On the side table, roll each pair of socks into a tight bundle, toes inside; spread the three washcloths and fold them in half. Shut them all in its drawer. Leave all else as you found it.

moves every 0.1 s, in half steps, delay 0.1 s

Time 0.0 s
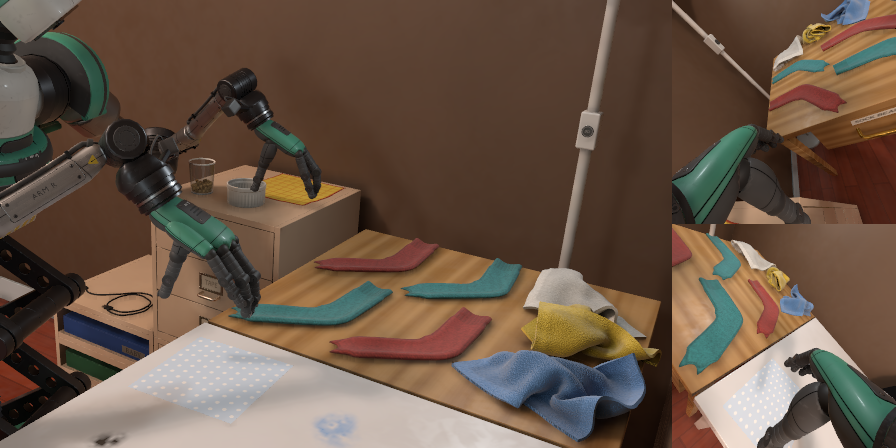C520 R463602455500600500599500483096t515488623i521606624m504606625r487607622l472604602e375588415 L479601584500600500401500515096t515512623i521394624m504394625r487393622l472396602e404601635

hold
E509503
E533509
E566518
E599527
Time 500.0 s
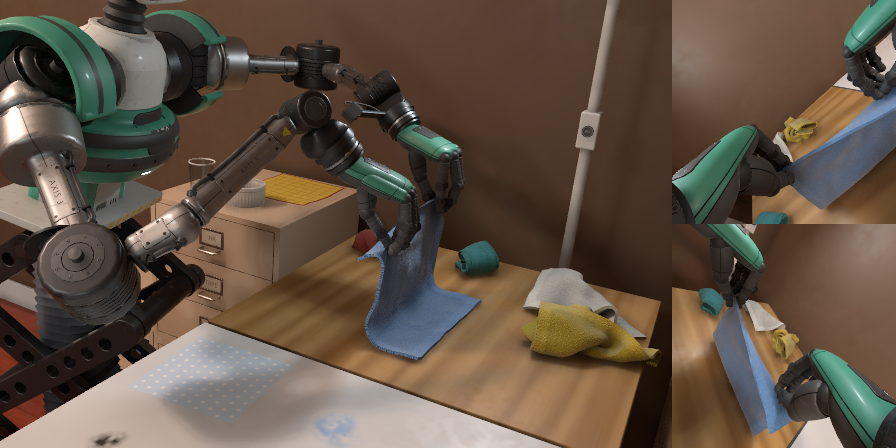C520 R521591479511599501599489506000t515549621i521555625m504554624r487551622l472552610e432587432 L544588523521596483424527560000t515461625i521448626m504449626r488453621l473451609e489548628

R464540522500500502500e470512494 L460542523495500497500
R463540520500502502500 L460542523497500496500
R462542522501502504500 L461546520497500495500
R464542522 L462544522495500495500
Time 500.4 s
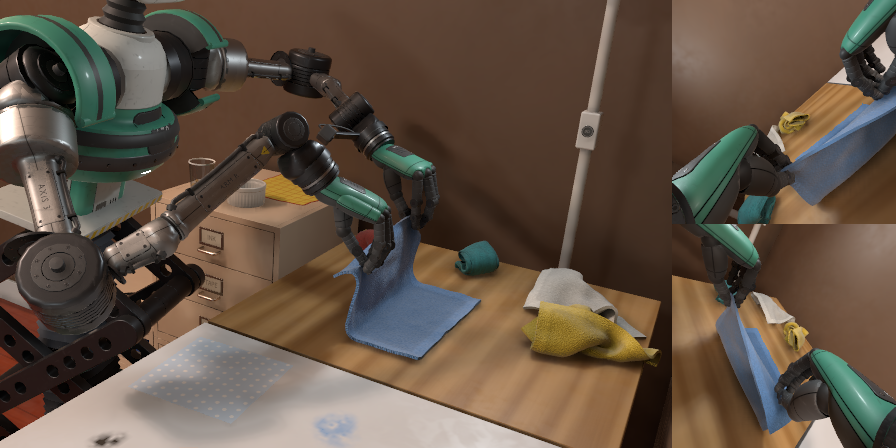C520 R514598483510599501599490505000t515549621i521555625m504554624r487551622l472552610e427590431 L537596527524595481425531558000t515461625i521448626m504449626r488453621l473451609e485551633

R464542522 L460544523495500495500
R464540522500502502500 L462542522495500495500
R462542522 L462542522495502495500
R463542520500502502500 L462542522497502495500
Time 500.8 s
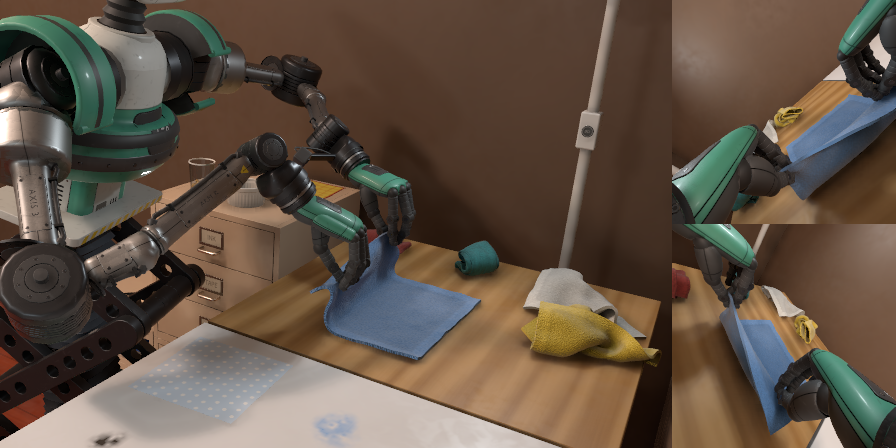C520 R506607488509600501600491504000t515549621i521555625m504554624r487551622l472552610e421593431 L529605531529593477426537557000t515461625i521448626m504449626r488453621l473451609e479556639

R463540520499502504500 L461542520497500495500
R465534520 L463540520495500495500
R468528521501500504500 L466536522494500493500
R469526519501500506500 L466532521494500493500e475506517
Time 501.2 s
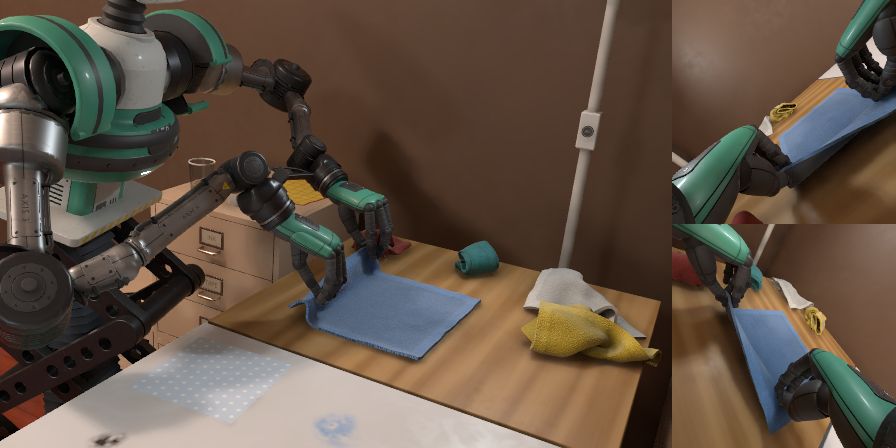C520 R498616492507600500600493503000t515549621i521555625m504554624r487551622l472552610e415596432 L521614536532591474428541556000t515461625i521448626m504449626r488453621l473451609e473560644

R471522516 L467530517494500493500e481504514
R482512510 L480518510
R493506504 L493506504
hold
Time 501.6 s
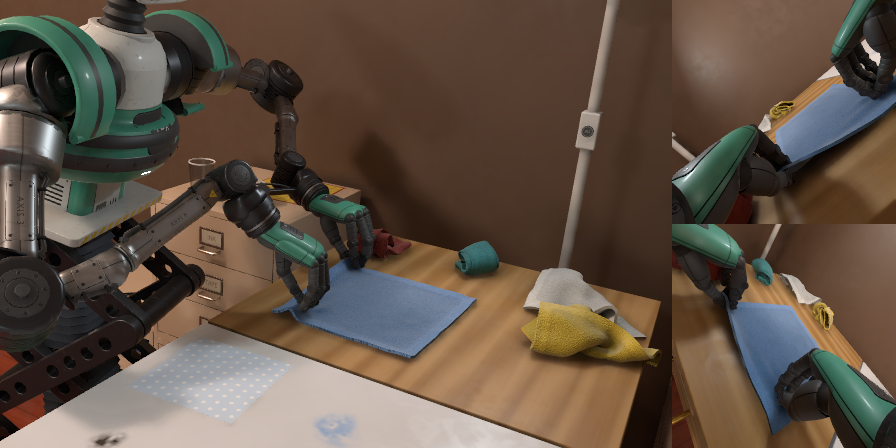C520 R492621496504600501600496503000t515549621i521555625m504554624r487551622l472552610e412598433 L515620539537588471431547555000t515461625i521448626m504448626r488453621l473451609e468561647

hold
hold
R509484494498500502500 L513484493503500505500
R518470490499502504500 L528466486508502511500
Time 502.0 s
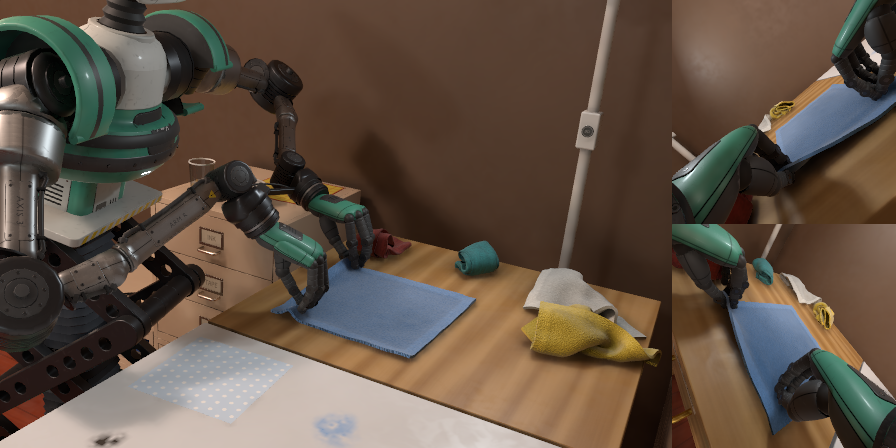C520 R493620495504600500600496503000t515549621i521555625m504554624r487551622l472552610e413598433 L516619539535589472430545555000t515461625i521448626m504448626r488453621l473451609e469561646

R524466487 L533456481510504510500
R522466487501504504500 L531456481510504510500
R520464488 L531456483511502512500
R522462487498504502500 L533458483511502512500
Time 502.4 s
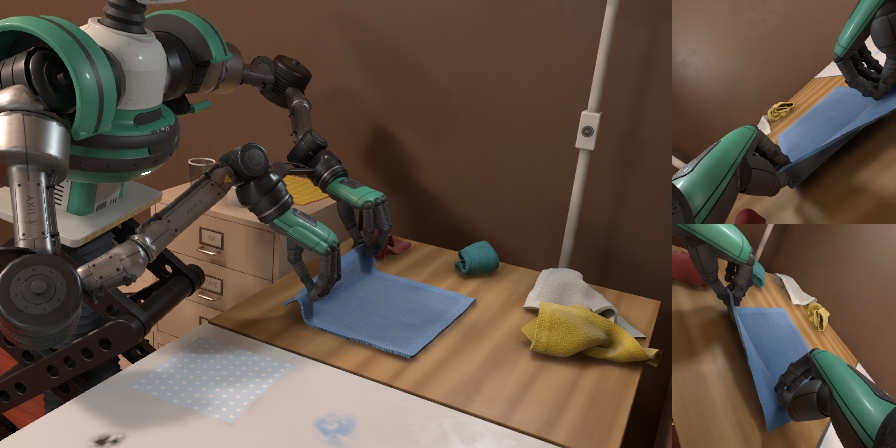C520 R498612493501600501600499501000t515549621i521555625m504554624r487551622l472552610e419596434 L523610535527594478428534560000t515461625i521448626m504448626r488453621l473451609e475556643

R530466486499508504500e540488504 L538462478511504514500
R537470482501512506500 L544466474514504518500
R541472479501514506500 L545470472516502517500
R539470480499514506500 L545470472516502517500
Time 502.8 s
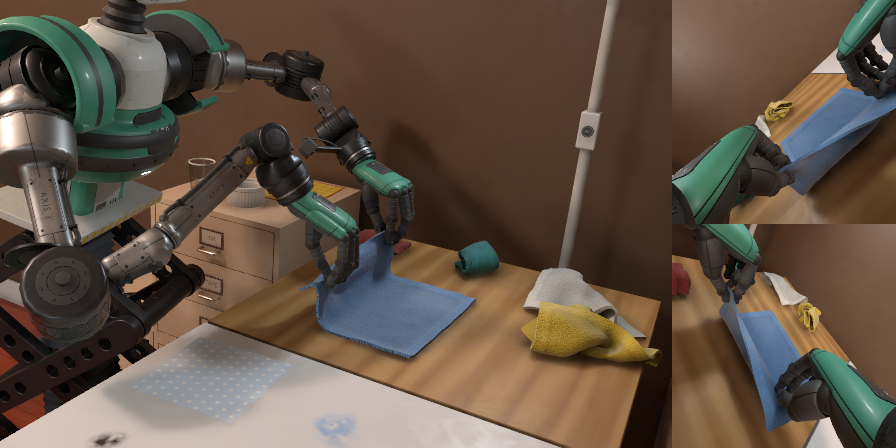C520 R504606489498600501600502494000t515549621i521555625m504554624r487551622l472552610e426595435 L530604531517598486426522564000t515461625i521448626m504448626r488453621l473451609e482553637

R539470480499514506500 L546470474514502518500e542470446
R539474480499514506500 L546472474514502518500
R533490483501514504500 L540490475513504516500
R528506488501514504500 L536508476513504514500
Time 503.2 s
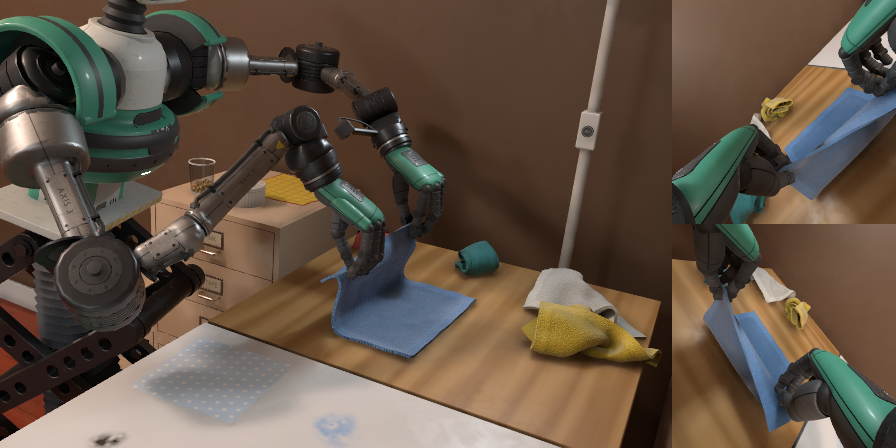C520 R513601485493600502598508483000t514549621i521555625m504554624r487551622l472552610e436592439 L540599525502600498426503567000t515461625i521448626m504449626r488453621l473451609e492546623

R525514491501514506500 L534520478513502512500
R525514491501514506500 L534520478512502510500
R525514491501514506500 L535522480511502512500
R525514491501514504500 L535520480511502512500
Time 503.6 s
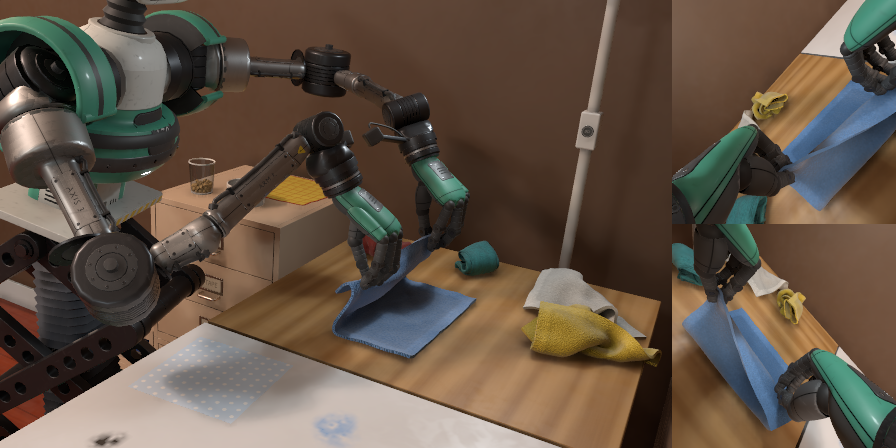C520 R518604483488599504595513473000t514549621i521555625m504554624r487551622l472552610e440591442 L547603521492599507428490569000t515461625i521448626m504448626r488453621l473451609e497547611

R521516492501512504500 L531524481510502508500
R517518492500510502500 L527528482508502507500
R515518495500508502500 L523530485505502505500
R513518495500508502500 L524530487505502505500
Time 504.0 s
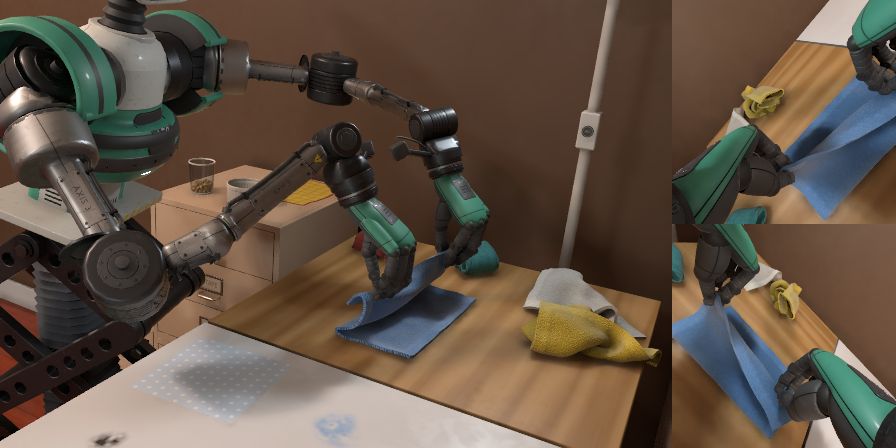C520 R522608481486599506593515465000t514549621i521555625m504554624r487551622l472552610e442592444 L553609517486598513430481569000t515461625i521448626m504448626r488453621l473451609e500549600

R513518495500510502500 L526530486507502505500e504506452
R513518495500510502500 L524528487507502505500
R510512498 L512516491
hold
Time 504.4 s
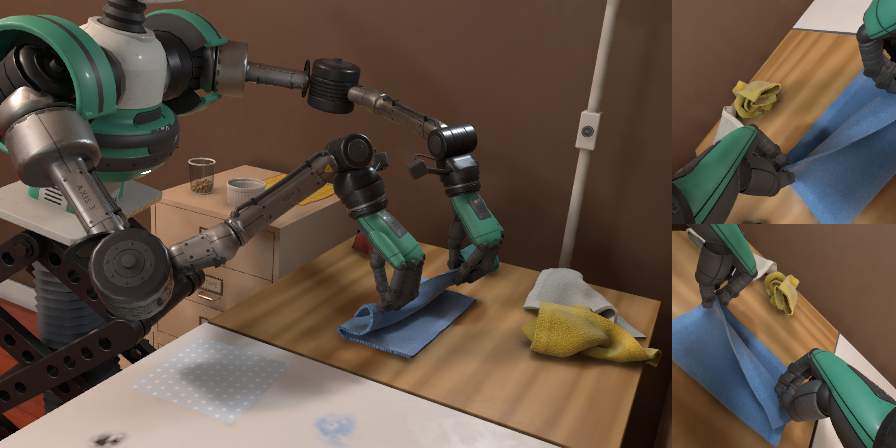C520 R524612480485599507590517460000t514549621i521555625m504554624r487551622l472552610e442592445 L557614515483597517432476569000t515461625i521448626m504448626r488453621l473451609e501551592

R498498502500500500500
R498496500
L500498500
hold
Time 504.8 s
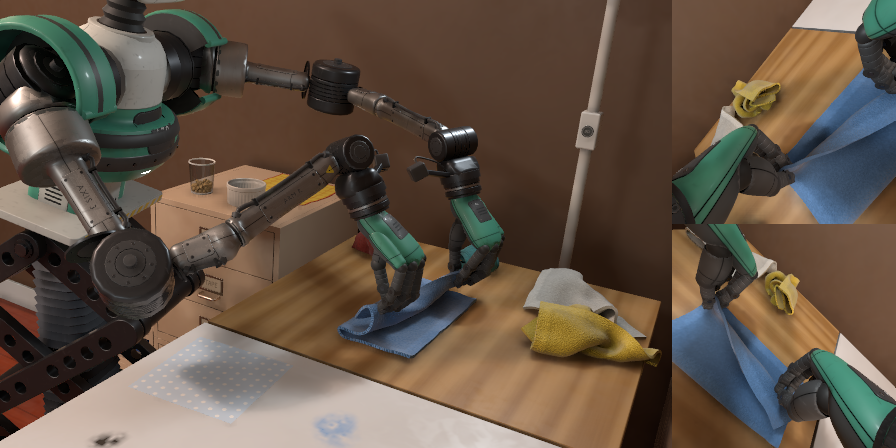C520 R525611480485599507590517460000t514549621i521555625m504554624r487551622l472552610e443592446 L557615515483597517432476569000t515461625i521448626m504448626r488453621l473451609e501551592

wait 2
Rt503507497i499492497m500497499r500501500l500501500
Rt502498501i499497499m501500500r500504500l500504500
R502498500t501487503i500505500m500506501r500508500l500510500
Rt501484503i500506500m500507501r500508500l500507500
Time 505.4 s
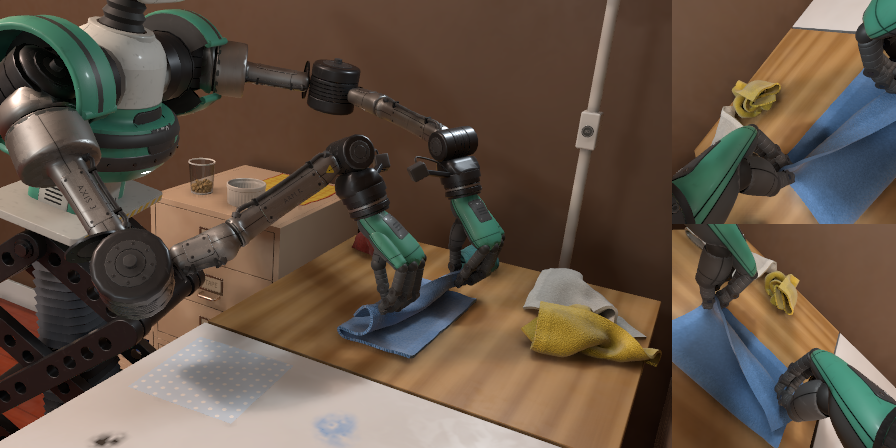C520 R525611480485599507590517460000t514547621i521555625m504554624r487553622l472555610e443592446 L557615515483597517432476569000t515461625i521448626m504448626r488453621l473451609e501551592

Ri500505501r500507500l500506500
Rt500495501i500502501m500502500r500503500
R500498500t500495500i500504500m500504500r500505500l500506500
Rt500496500
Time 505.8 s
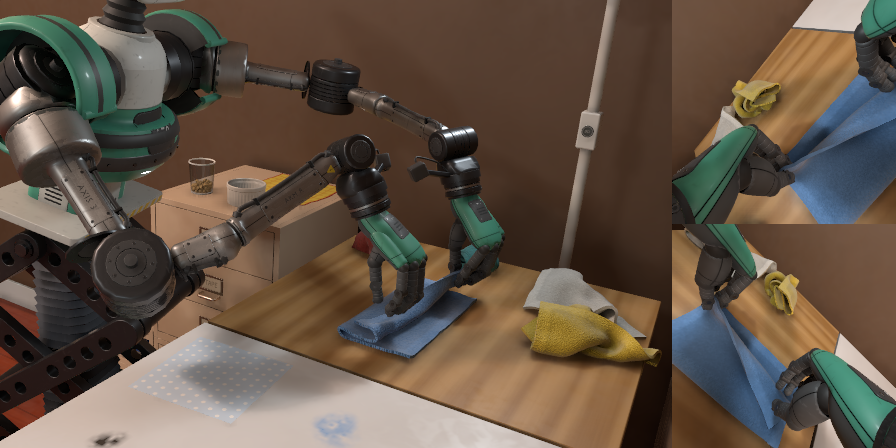C520 R525611480485599507590517460014t515532624i521561625m504561625r487561622l472563610e443591446 L557615515483597517432476569000t515461625i521448626m504448626r488453621l473451609e501551592

R500498498i500503500
Ri500502500m500502500r500502500
R500490498500498500500t500496500i500504500m500504500r500504500l500504500
R500480498500496498500t500498500i500502500m500502500r500502500l500502500
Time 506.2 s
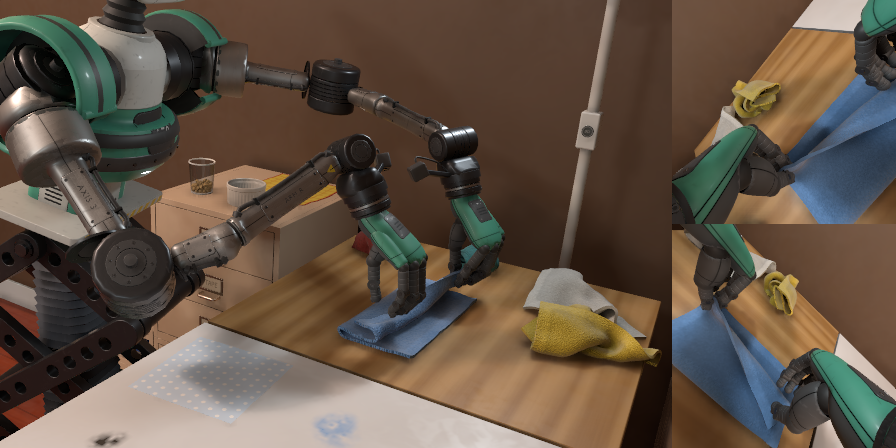C520 R525611480484599507590517460022t515529624i521565625m504566625r487566622l472568610e443591446 L557615515483597517432476569000t515461625i521448626m504448626r488453621l473451609e501551592

R499472496499496496500t500494500i500506500m500506500r500506500l500506500
R497472495499496494500t500495500i500505500m500505500r500505500l500505500
R497480496
hold
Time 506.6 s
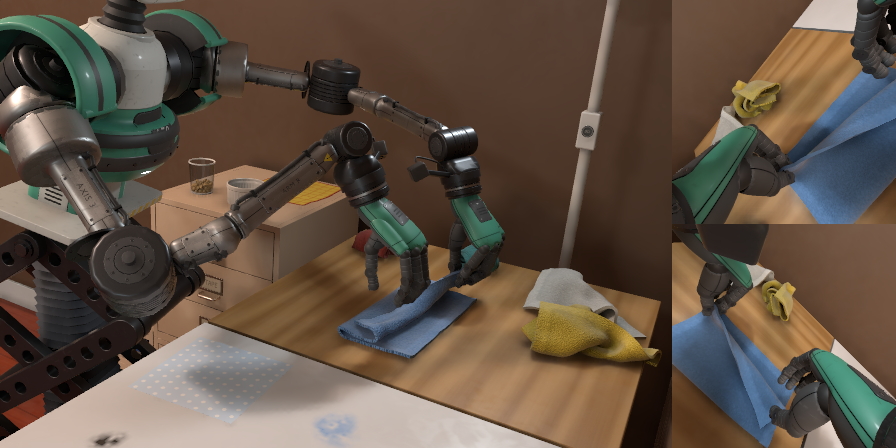C520 R525605479488599506592514463033t515523624i521571625m504571625r487572622l472574610e443590444 L557615515483597517432476569000t515461625i521448626m504448626r488453621l473451609e501551592

hold
R500500500
R500500500t500498500i500502500m500502500r500502500l500502500
R504502511496500491500t500497500i500503500m500503500r500503500l500503500
R510504527489500478500t500498500i500501500m500501500r500502500l500502500
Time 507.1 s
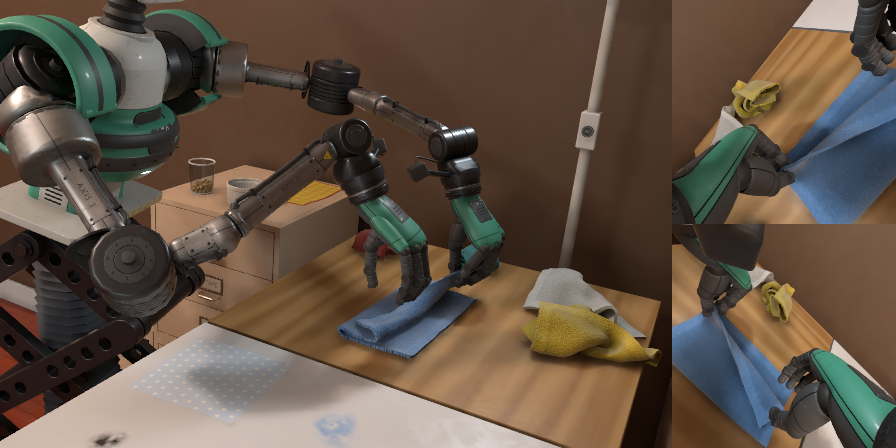C520 R525605479488599505592513462036t515521624i521573625m504573625r487573622l472575610e443590444 L557615515483597517432476569000t515461625i521448626m504448626r488453621l473451609e501551592

R513506534488500470500t500496500i500503500m500503500r500504500l500504500
R514508536487500468500t500498500i500501500m500501500r500501500l500502500
R514508536489500468500t500495500i500505500m500505500r500505500l500505499
R514508538490498470500t500499500i500501500m500501500r500501500l500501499e493510506
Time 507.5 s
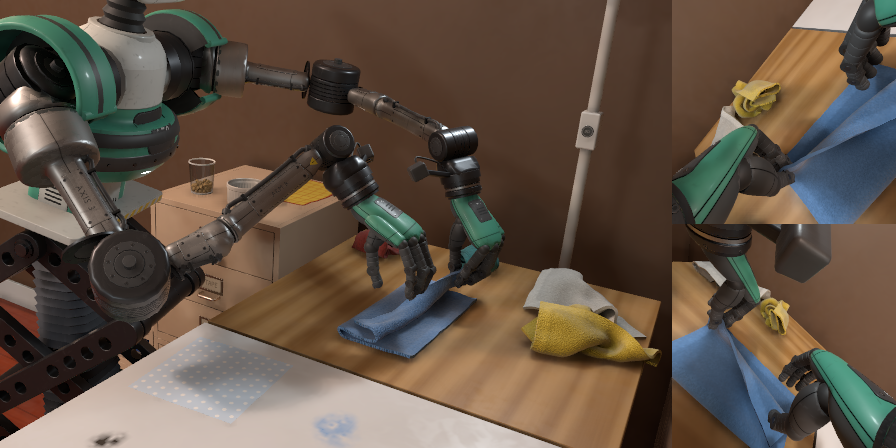C520 R529607486509599496592490462042t515518624i521575625m504575625r487576622l472579610e441593446 L557615515483597517432476569000t515461625i521448626m504448626r488453621l473451609e501551592

R514508538488498470500t500494500i500506500m500506500r500506500l500505500e497510507
R514508536487500468500t500499500i500501500m500501500r500501500l500501500e496512511
R514510536489500468500t500494500i500506500m500506500r500506500l501503500
R514510536490500470500l501503500
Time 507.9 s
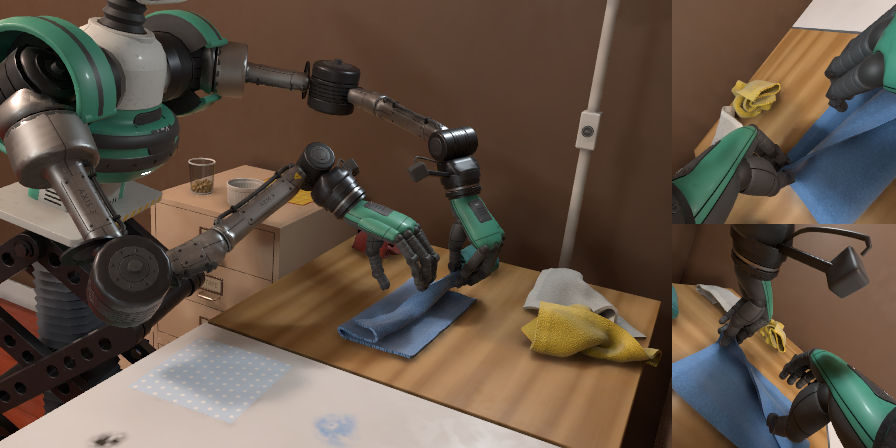C520 R532608492529595488588469464051t515514624i521580625m504580625r487581622l472583609e440595447 L557615515483597517432476569000t515461625i521448626m504448626r488453621l473451609e501551592

R517522523491500477500i500504500l500504500
R522536506
R522532489l500501500
R520514479
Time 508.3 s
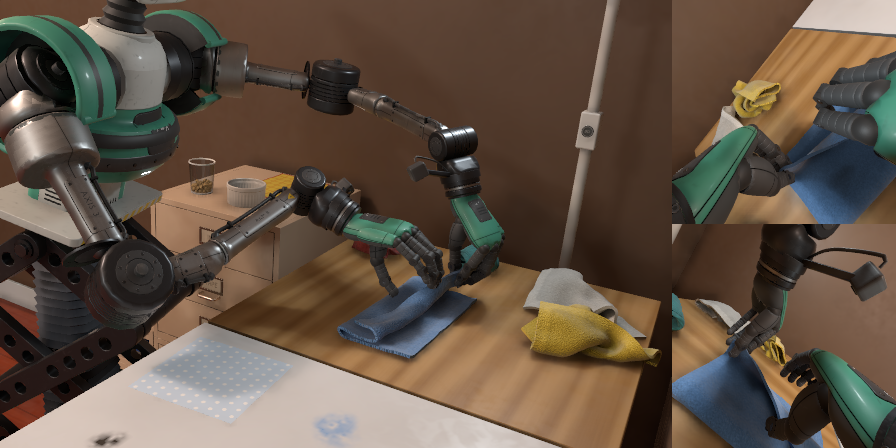C520 R538614496544588482582453467059t515510624i521584625m504584625r487585622l472586609e439598451 L557615515483597517432476569000t515461625i521448626m504448626r488453621l473451609e501551592

R519502474
R519500474
R513500467e498488480
R504498460
